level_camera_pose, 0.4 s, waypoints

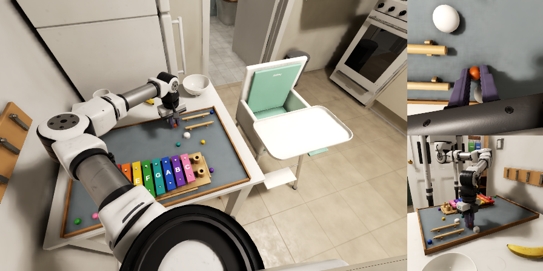R -133 609 545, -1 100 -1, -84 -1 -55, 17. Base. Camera 646, 0 79 62, 100 0 0
R467652386499600499416499445017 B500500500

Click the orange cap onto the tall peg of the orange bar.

R460644376499600499416499445000
